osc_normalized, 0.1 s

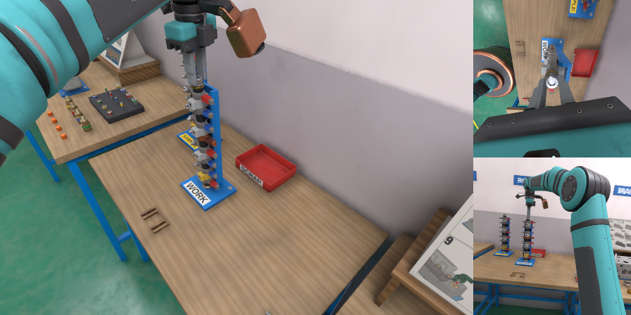R 660 448 378, 0 0 -100, 92 39 0, 23. Base. Camera 406 -83 633, 43 63 -65, 82 -57 0

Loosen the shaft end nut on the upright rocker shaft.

[0.002, 0.000, 0.001, -0.001, 0.001, 0.312, 0.99, 0.000, 0.000, 0.000]
